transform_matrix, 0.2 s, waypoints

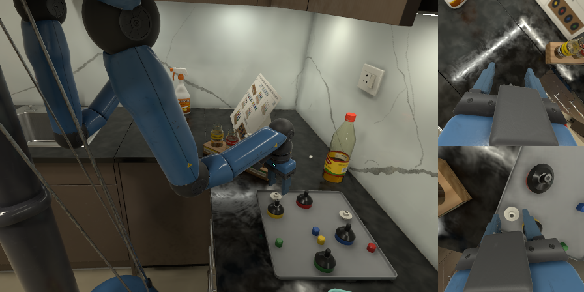R 547 -282 60, 17 -2 -98, -14 -99 0, 49. L 481 308 185, 61 0 -79, 0 -100 0, 66. Base. Camera -138 -650 616, 63 61 -48, 71 -70 5
right matrix: 0.975 -0.139 0.172 0.547 -0.137 -0.990 -0.024 -0.282 0.173 -0.001 -0.985 0.060; gripper: 0.049
left matrix: 0.791 -0.004 0.612 0.481 -0.001 -1.000 -0.005 0.308 0.612 0.003 -0.791 0.185; gripper: 0.066
base: 0.000 0.000 0.000

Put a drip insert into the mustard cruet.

right matrix: 0.975 -0.140 0.171 0.546 -0.138 -0.990 -0.024 -0.283 0.173 -0.001 -0.985 0.052
left matrix: 0.791 -0.004 0.612 0.481 -0.001 -1.000 -0.005 0.309 0.612 0.003 -0.791 0.185
